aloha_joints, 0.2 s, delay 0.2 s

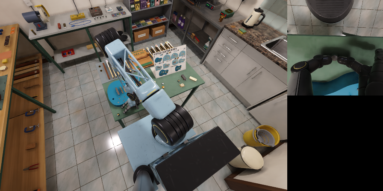R joints -10 71 -7 123 -31 -17 -48, 480 27 12, 1 4 -100, 8 100 4, 13, tips 0 -21 158, 30 120 161, 0 16 160, -30 119 161. Torso joints 824. Camera -2 172 1118, 43 -23 -87, -48 -88 0
[-0.174, 1.245, -0.124, 2.145, -0.541, -0.299, -0.832, 0.09, 0.000, -0.021, 0.158, 0.030, 0.120, 0.161, 0.000, 0.016, 0.160, -0.030, 0.119, 0.161, 0.824]

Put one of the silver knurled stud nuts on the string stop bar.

[-0.173, 1.229, -0.123, 2.157, -0.544, -0.295, -0.832, 0.07, 0.000, -0.019, 0.157, 0.030, 0.116, 0.164, 0.000, 0.015, 0.159, -0.030, 0.116, 0.164, 0.824]
